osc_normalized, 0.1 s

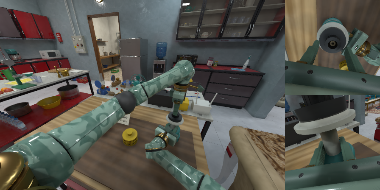R 624 135 95, 99 -11 -6, -11 -99 0, 33. L 619 136 217, 0 -1 -100, -99 -12 0, 60. Base. Head 35 28. Camera 171 52 528, 73 50 -47, 57 -82 0

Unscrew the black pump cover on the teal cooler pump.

[0.000, 0.000, 0.000, 0.000, 0.000, 0.000, 0.58, 0.002, 0.001, -0.053, 0.000, 0.000, 0.000, 0.01, 0.000, 0.000, 0.000, 0.000, 0.000]
